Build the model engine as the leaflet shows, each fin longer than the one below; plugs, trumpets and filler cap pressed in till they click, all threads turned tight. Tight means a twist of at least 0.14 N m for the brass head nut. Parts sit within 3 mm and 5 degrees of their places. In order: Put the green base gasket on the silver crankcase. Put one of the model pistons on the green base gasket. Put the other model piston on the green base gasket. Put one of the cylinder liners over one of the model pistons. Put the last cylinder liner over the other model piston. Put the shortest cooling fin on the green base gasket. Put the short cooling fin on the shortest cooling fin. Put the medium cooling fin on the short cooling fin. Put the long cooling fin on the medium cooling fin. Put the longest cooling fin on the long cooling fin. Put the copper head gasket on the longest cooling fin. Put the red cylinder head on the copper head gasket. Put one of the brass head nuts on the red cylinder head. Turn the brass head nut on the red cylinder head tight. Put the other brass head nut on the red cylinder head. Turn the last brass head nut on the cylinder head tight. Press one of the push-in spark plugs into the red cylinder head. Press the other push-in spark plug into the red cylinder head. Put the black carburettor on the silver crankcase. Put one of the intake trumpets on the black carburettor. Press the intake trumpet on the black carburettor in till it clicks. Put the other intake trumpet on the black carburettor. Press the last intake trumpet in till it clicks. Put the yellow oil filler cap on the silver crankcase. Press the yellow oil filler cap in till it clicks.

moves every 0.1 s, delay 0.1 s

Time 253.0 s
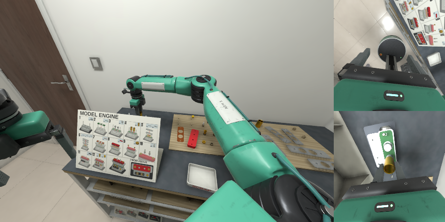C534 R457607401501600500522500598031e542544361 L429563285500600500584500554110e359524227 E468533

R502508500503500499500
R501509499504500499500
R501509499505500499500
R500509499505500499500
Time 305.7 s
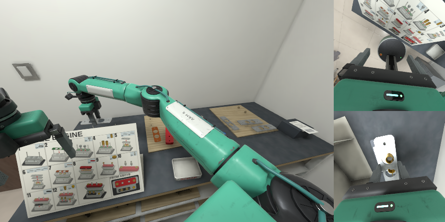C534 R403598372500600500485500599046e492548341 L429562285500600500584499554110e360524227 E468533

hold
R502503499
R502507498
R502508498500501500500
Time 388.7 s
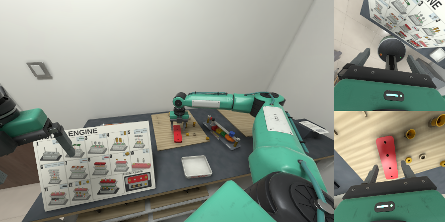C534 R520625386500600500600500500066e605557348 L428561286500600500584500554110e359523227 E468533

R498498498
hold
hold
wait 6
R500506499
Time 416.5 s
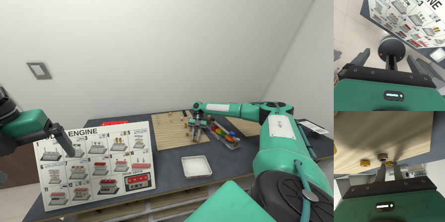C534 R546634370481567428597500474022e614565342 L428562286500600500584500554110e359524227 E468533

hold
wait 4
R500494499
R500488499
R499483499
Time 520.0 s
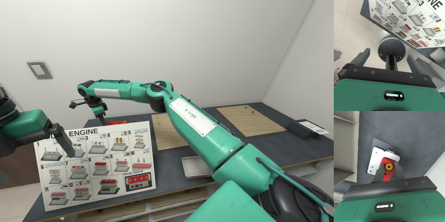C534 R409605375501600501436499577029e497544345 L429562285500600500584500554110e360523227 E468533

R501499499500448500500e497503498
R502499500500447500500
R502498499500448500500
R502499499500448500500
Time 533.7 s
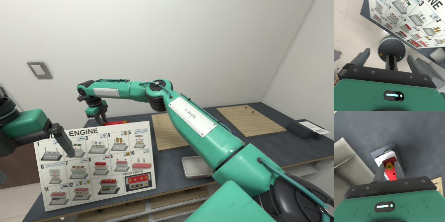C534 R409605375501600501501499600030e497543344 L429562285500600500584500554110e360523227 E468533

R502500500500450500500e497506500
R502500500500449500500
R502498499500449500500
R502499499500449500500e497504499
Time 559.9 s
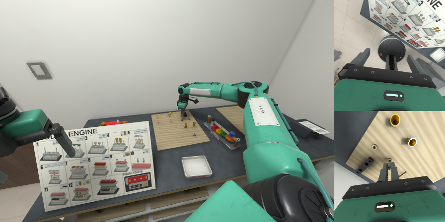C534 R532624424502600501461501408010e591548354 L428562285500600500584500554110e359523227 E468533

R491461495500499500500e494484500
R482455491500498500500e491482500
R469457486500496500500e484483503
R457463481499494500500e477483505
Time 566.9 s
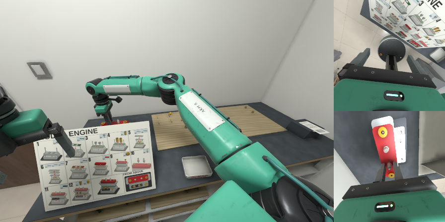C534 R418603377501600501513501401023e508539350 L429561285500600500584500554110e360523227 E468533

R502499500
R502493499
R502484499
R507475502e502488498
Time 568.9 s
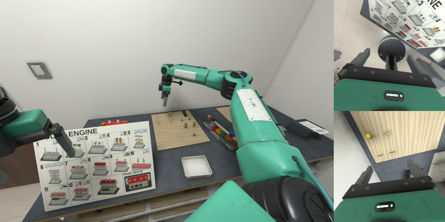C534 R498593423485599498515500401102e573539359 L428562285500600500584500554110e359523226 E468533

R552510529500500502500
R551514528500500501500
R550518527500500502500
R548522527500500502500
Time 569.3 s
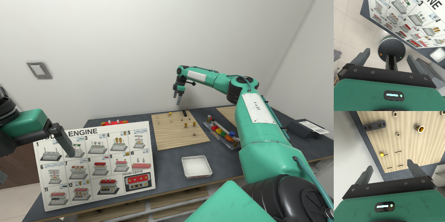C534 R522599436482598497515500401102e581544358 L428561285500600500584500554110e359523226 E468533

R545526525500500502500
R534533518e490519506
R522539511e489519505
R509536505501500500500e490517504
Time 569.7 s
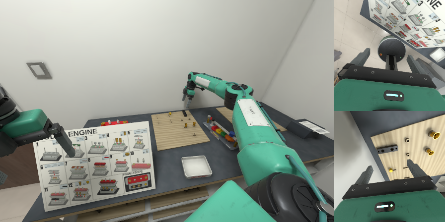C534 R538611446479598496515499401102e580552359 L428561285500600500584500554110e359523226 E468533

R502530500
R499520498
R499512498
R500505498
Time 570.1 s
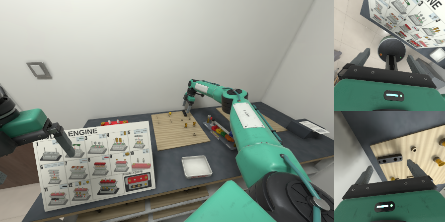C534 R540625447479598497515500401102e579558360 L428561285500600500584500554110e359523226 E468533

hold
hold
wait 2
R499498498
R498498498
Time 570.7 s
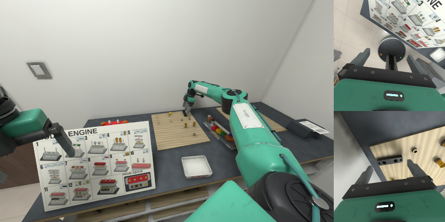C534 R541626447479598497515500401102e579559360 L428561285500600500584500554110e359523226 E468533

R498497498
hold
R499498498
hold
R500499498
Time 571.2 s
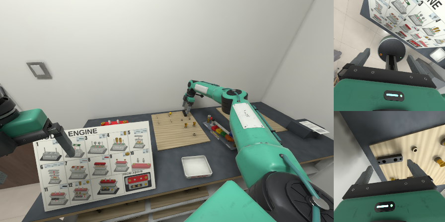C534 R540626447479598497515500401102e579559360 L428561285500600500584500554110e359523226 E468533

Re495499501
Re493493501
R499498498e492491501
Re491492502
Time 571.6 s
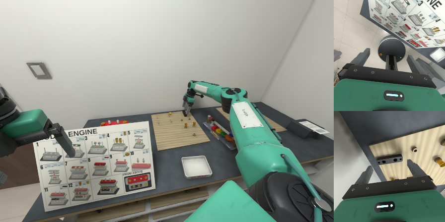C534 R540626447479598497515500401102e578557360 L428562285500600500584500554110e359523226 E468533

Re491492501
Re489492503
Re490494502
hold
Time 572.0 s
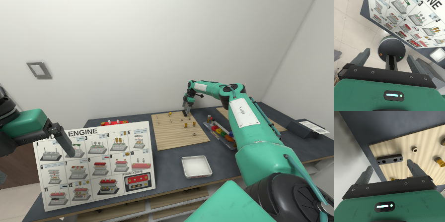C534 R540626447479598497515500401102e576553360 L428561285500600500584500554110e359523226 E468533

hold
R500499498
hold
hold
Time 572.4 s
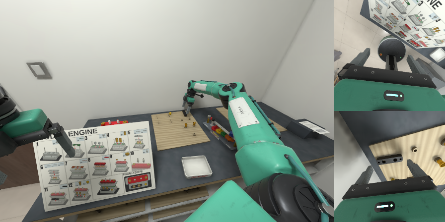C534 R540626447479598497515500401102e575551360 L428561285500600500584500554110e359523226 E468533

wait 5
R500504498
R500509498501500499500
R500511498
R500510497
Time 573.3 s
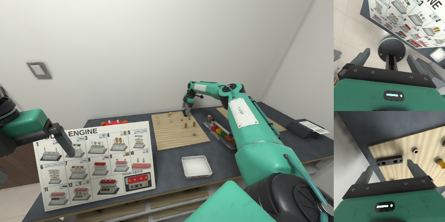C534 R540628447480598498515501401102e575552360 L428561285500600500584500554110e359523226 E468533

R500509498e497513502
R500507499e498513500
R500504498
hold
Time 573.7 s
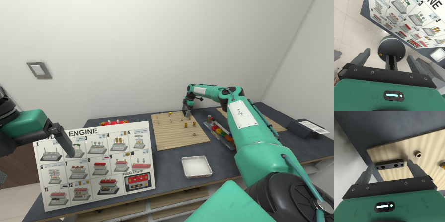C534 R540633447480598498516501401102e576556360 L428561285500600500584500554110e359523226 E468533

hold
R500498499500501499460
R500498499500501499460
R500498498500500500460
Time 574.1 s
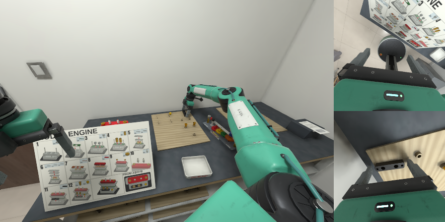C534 R540634447480598498515501401094e576556360 L428561285500600500584500554110e359523226 E468533

R500498498500500500490
R500498498500500500490
R499499498500500500490
hold
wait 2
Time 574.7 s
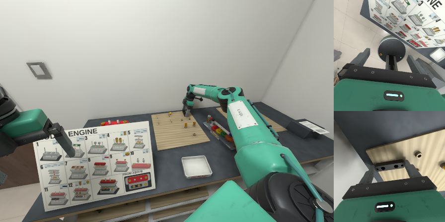C534 R540634447481598498515500401085e576556360 L428561285500600500584500554110e359523226 E468533

R500493498
R500485498
R500475498e503497499
R499467498e502493499
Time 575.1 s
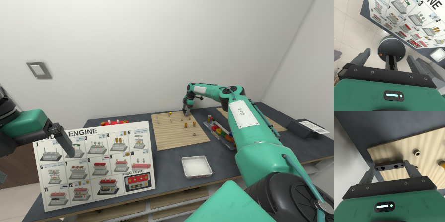C534 R540630447481598497515500401085e576555360 L428561285500600500584500554110e359523226 E468533

R495459495e502483497
R489452491500497500500e502478496
R484459485500483500500e496483499
R479469481500469500500e490489500
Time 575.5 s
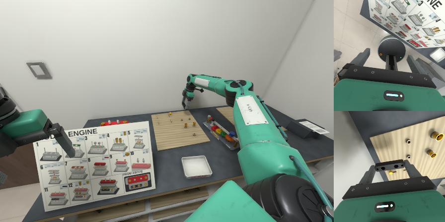C534 R538614445481598498516501401085e580548358 L428562285500600500584500554110e359523226 E468533

R471472476500462500500e486489502
R465471472500459500500e485488501
R460472468500461500500e484486500
R456475464500464500500e483486501
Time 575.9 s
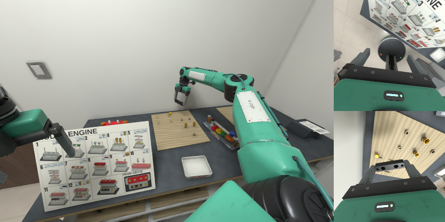C534 R523600434486598487571501429085e577542358 L428561285500600500584500554110e359523226 E468533

R454480463500468500500e481488502
R455485465500469500500e479491502
R463490471499466500500e476495502
R473493478499462500500e475498503
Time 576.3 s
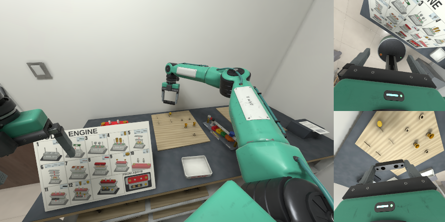C534 R506593421493598482594500467085e570536358 L428562285500600500584500554110e359523227 E468533

R477495480500459501500e477498503
R477496480500458501500e477497502
R476497480500459500500e476494500
R475497481501460500500e476494500
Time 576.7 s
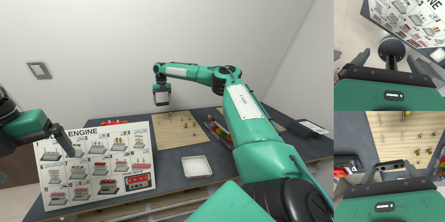C534 R493591411506598481594501535085e562534359 L428561285500600500584500554110e359523226 E468533

R473498479501459500500e477497500
R471498478500458500500e475498500
R468499477500458500500e475498499
R466499476501459500500e475499499
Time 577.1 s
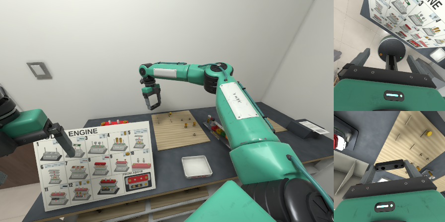C534 R481590402517598488554501584085e553531359 L428561285500600500584500554110e359523226 E468533

R464499475501459500500e476498497
R464499475500459500500e474498497
R464498474500459501500e475499497
R464499475500459501500e476499496
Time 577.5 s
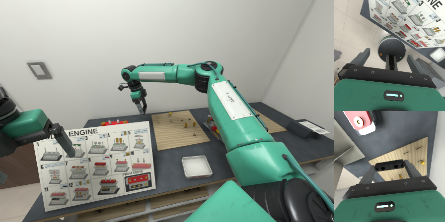C534 R465590391521598501493500600085e543530358 L429562285500600500584500554110e359523227 E468533

R464499476501459501500e475500496
R463498475501458500500e475501496
R462499474501458500500e476504496
R462499474500459501500e477508497
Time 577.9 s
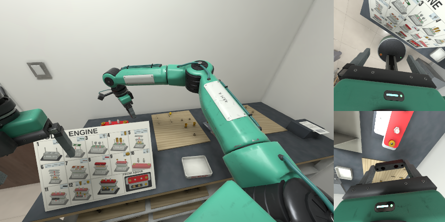C534 R448590380516598514435500576085e533529356 L429562285500600500584500554110e360523227 E468533

R463500475500459501500e478509497
R464499476500459501500e478505495
R470499479501462501500e483504496
R478499484501466501500e489504498
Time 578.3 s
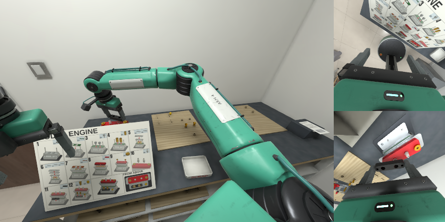C534 R432590370505598520403500523085e524531354 L429561285500600500584500554110e360523227 E468533

R484502488500474501500
R487507490500484501500
R488515491500492500500
R490522492
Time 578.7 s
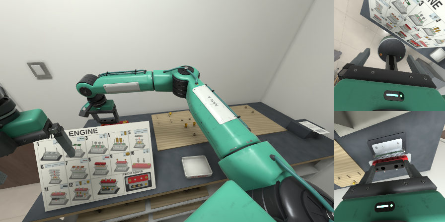C534 R424593365497598521401500489085e520533353 L429561285500600500584500554110e359523227 E468533

R495527495
R500528498e496514502
R502530499e497514502
R501529500e497516502
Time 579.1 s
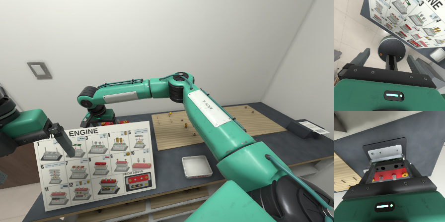C534 R422605363498598521401500488085e517539354 L429562285500600500584500554110e360523227 E468533

R501528499e496517502
R501526499e496514501
R501519499
R501511500
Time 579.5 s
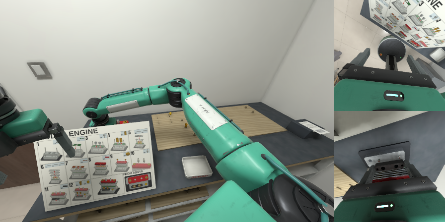C534 R422618363498598521401500488085e516545354 L429562285500600500584500554110e360523227 E468533

R501505500
hold
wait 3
R502499499
R503499500
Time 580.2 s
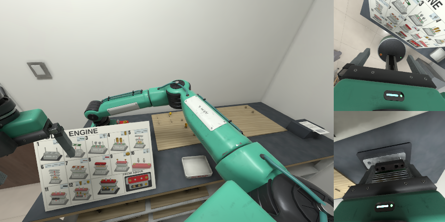C534 R422620363497598521401500488085e515547355 L429562285500600500584500554110e360523227 E468533

R503499501
hold
hold
hold
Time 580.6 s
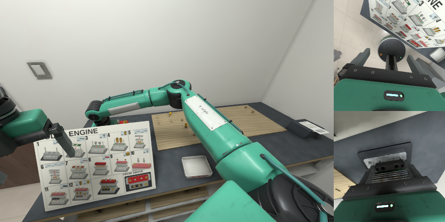C534 R422620363497598521401500488085e516547355 L429562285500600500584500554110e360523227 E468533

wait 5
Re495492497
R501500499e493482494
Re492478492
R501498499e491478491
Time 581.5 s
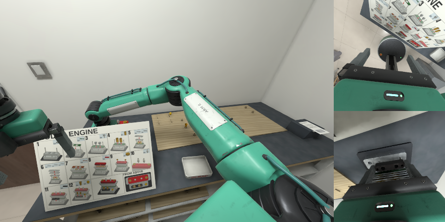C534 R422621363498598521401500488085e515542354 L429562285500600500584500554110e360523227 E468533

Re492483492
hold
hold
hold
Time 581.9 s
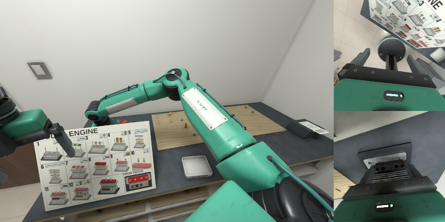C534 R422620363498598521401500488085e512535351 L429562285500600500584500554110e360523227 E468533

hold
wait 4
R500503499
R499507499501500499500
R500508499
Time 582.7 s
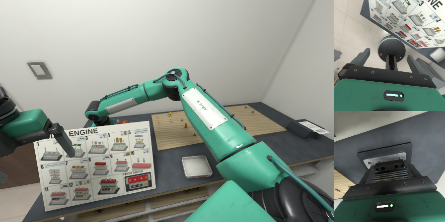C534 R422621363497598521401500488085e512535351 L429561285500600500584500554110e360523227 E468533

R501505499e496503499
R501502500e498501499
hold
hold
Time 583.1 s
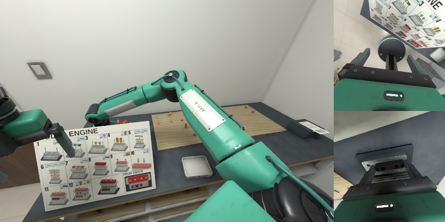C534 R422624363498598522401501488085e511536350 L429562285500600500584500554110e360523227 E468533

hold
R502502500
R502504500
R501505499
R501505500
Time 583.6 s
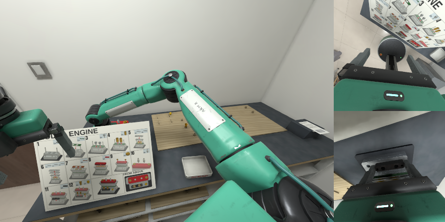C534 R422625363498598522401501488085e511537351 L429562285500600500584500554110e360523227 E468533

hold
hold
hold
R501501499500500501513
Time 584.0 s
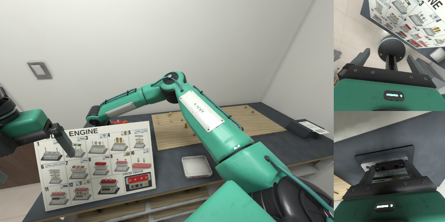C534 R422626363499598522401501488085e510538351 L429562285500600500584500554110e360523227 E468533

hold
R501500500
hold
R501495499
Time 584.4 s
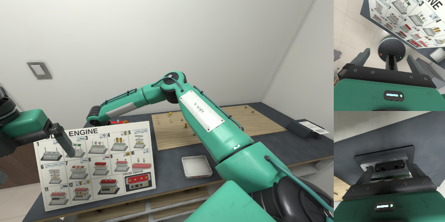C534 R422626363498598522401501488098e511538351 L429562285500600500584500554110e360523227 E468533

R501488499
R501478499
R501467499e502483496
R501455499e502477494
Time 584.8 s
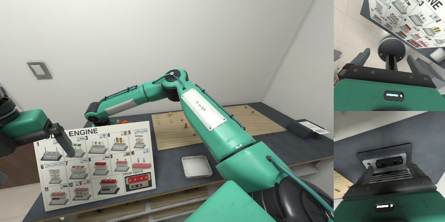C534 R422620363498598522401500488098e512536351 L429562285500600500584500554110e360523227 E468533

R500445499e505477494
R508445501500501500460e511477496
R522455506500503500460e522478500
R538470512499505500460e534484506
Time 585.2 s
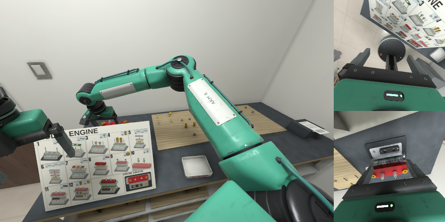C534 R424597364498598522401500489086e516524348 L429562285500600500584499554110e360523227 E468533

R552487517499507500462e544490510
R559497519500509500500
R560499519500509500500
R560499519500509500500e551500507
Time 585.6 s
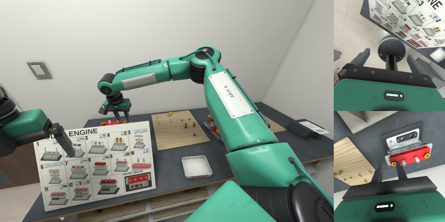C534 R446592371500598522400500500037e535518352 L428561285500600500584500554110e359523227 E468533

R560500519499510500500e550499503
R560500519500509499500e549502501
R560500519500509499500e549505499
R560499519500510500500e549506496
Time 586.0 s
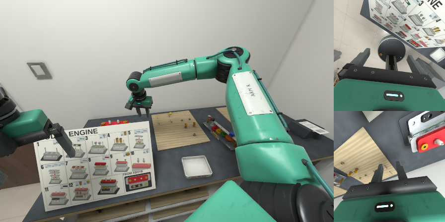C534 R473592380503598521401500514037e559518353 L428562285500600500584500554110e359523227 E468533

R559500518500510500500
R559501518500511499500e547522497
R560502519499512499500e547524495
R559505519500511500500e543520491
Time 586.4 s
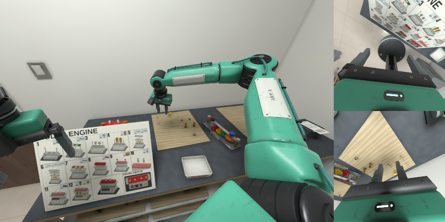C534 R499593389506598520405500530037e582523351 L428562285500600500584500554110e359523227 E468533

R558507518500508500500e542526490
R558509518500507500500e539529489
R557513518500507500500e536524486
R555517518500506499500e531522486
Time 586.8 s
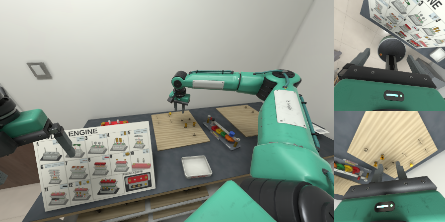C534 R525597398508598519410499543037e602535346 L428561286500600500584500554110e359523227 E468533

R554521517501507499500e528523486
R548526515501507500500e523525488
R540530512500506500500
R527531508500505499500
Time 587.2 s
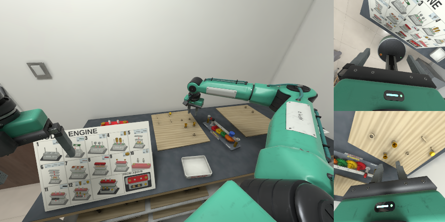C534 R547608406510598518414499551037e616546339 L428561286500600500584500554110e359523227 E468533

R512530503
R503524500
R500516499
R500508498
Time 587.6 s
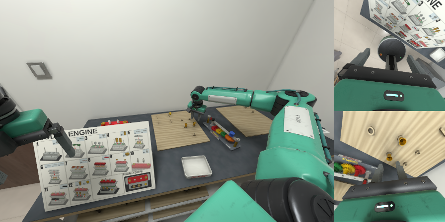C534 R553620407511598517416500554037e618550338 L428562286500600500584500554110e359524226 E468533

hold
R500500499
R499499499
hold
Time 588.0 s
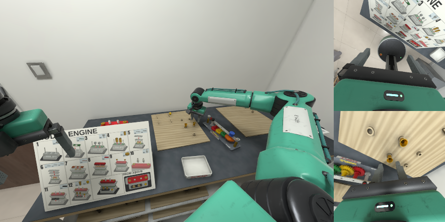C534 R553622407511598517416500554037e618551339 L428561286500600500584500554110e359523227 E468533

hold
hold
R499498498
hold
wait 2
